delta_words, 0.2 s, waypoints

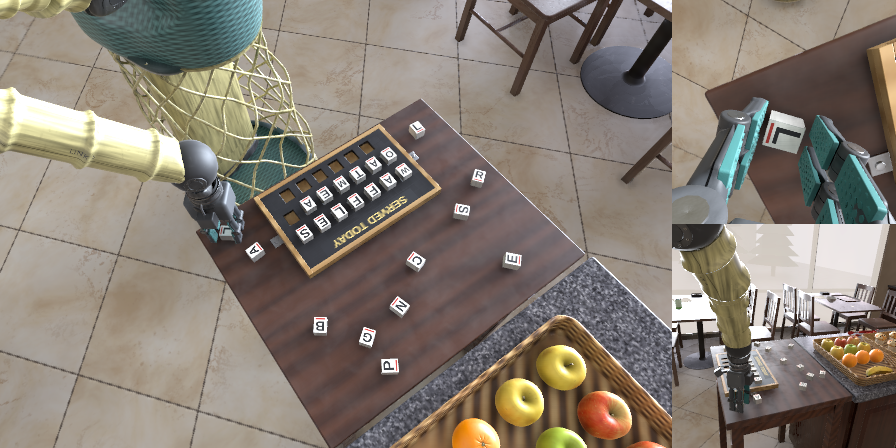R -271 864 444, 0 100 -1, 100 0 -5, 41. Base. Camera 1768, -4 89 46, 100 4 0

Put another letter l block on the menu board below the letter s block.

R left 1 down 3 tipaway 0 close 18 B500500500
